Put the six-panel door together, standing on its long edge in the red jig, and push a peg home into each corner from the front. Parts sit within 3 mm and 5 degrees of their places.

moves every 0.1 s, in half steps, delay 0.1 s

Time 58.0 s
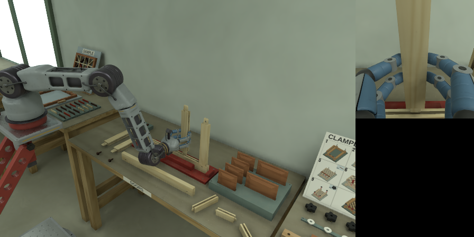C527 R510672540564500577577499436032t519476646i518524646m482524646r482476646e429587502

R500532500
R500530500
R500524500
R500512500
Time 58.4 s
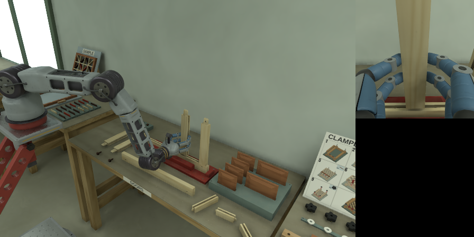C527 R510679540564500577577499436032t519476646i518524646m482524646r482476646e430594502

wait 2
R500504500t500513496i500480493m500480493r500520494
Rt499500500i500499500m500499500r500501500
Rt500499500i500501500m500501500r500499500
R498504500
Rt500500499
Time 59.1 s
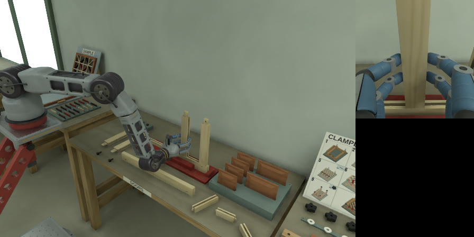C527 R510679540564500577577499436036t518474646i518526647m482525647r482473646e430594502

Ri500500499m500500499r500500499
Rt500496500i500504500m500504500r500496500
Rt500490501i500510500m500510500r500491500
Rt500487501i500513500m500513500r500488501
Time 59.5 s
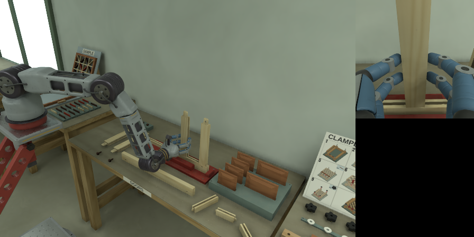C527 R509680540564500576576499436041t519471646i518528646m482528646r482471646e430594502

hold
Rt500496500m500506500
Ri500502500
R493500489
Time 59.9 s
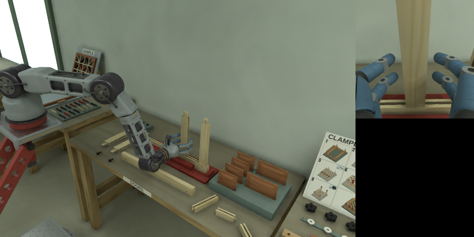C527 R509680540564500576576499436063t519460647i518540646m482540646r482461647e430594502

R476498470
R467478458
R469444462
R480412475500500500500
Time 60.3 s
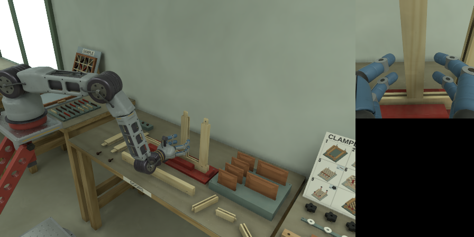C527 R504675533565500576576499435063t519460647i518540646m482540646r482461647e428588496

R491396487
R498390498
R500390500
R500390500
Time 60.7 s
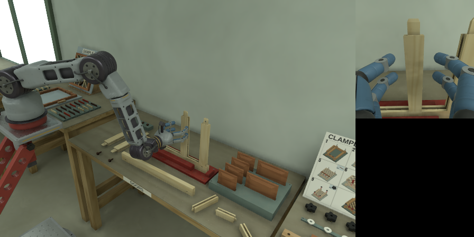C527 R503652532565500576576499435063t519460647i518540646m482540646r482461647e424566496

R500388500
R500388500
R500390500
R500390500
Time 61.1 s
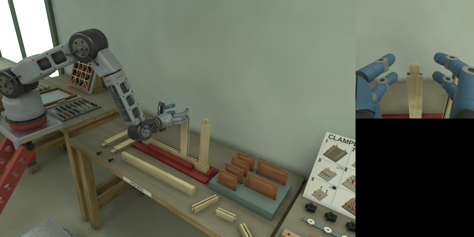C527 R502629532565500576576499435063t519460647i518540646m482540646r482461647e416547498

R500388500
R500400500
R502420500
R502448500
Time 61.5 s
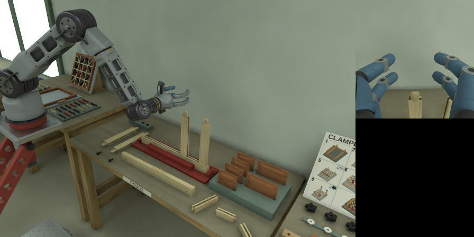C527 R502608532565500576576499435063t519460647i518540646m482540646r482461647e407532501

R500478500
R500496500
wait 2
B500499501
B500496505
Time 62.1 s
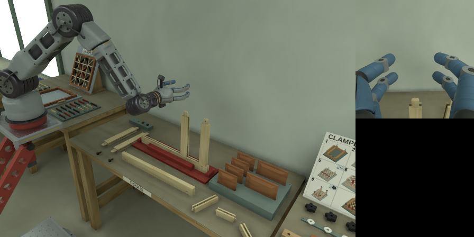C527 R503605532565500576576499435063t519460647i518540646m482540646r482461647e406531502

B500490510
B500484516
B499479522
B499474528
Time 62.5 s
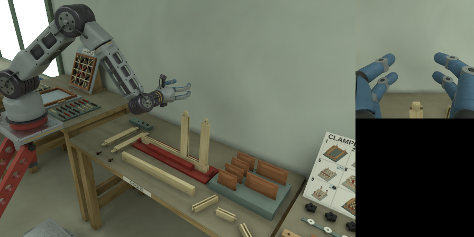C527 R504605535563500578578499437063t519460647i518540646m482540646r482461647e409531502

B499468533
B498462537
B496457541
B494453546
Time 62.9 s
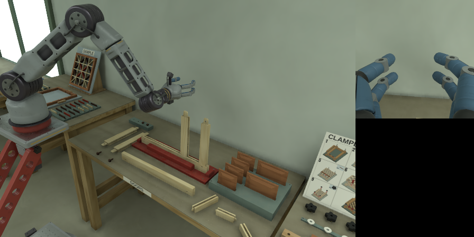C527 R511605546554500584584499446063t519460647i518540646m482540646r482461647e421531504

B492449550
B489444554
B486440557
B483437560
